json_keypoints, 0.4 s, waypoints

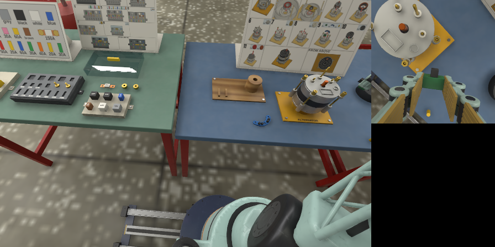R 547 -431 1014, 1 -3 -100, 62 -79 3, 38. Base. Camera 49 214 1443, 53 3 -85, 7 -100 0
{"arm": {"points": [545.6, -428.1, 1134.0, 528.7, -408.3, 1013.2, 564.7, -454.3, 1014.8]}, "base": [0.0, 0.0, 0.000]}

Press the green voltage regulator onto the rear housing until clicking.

{"arm": {"points": [540.7, -342.8, 1143.3, 537.2, -319.5, 1023.2, 545.0, -366.3, 1023.3]}, "base": [0.0, -0.1, 0.000]}
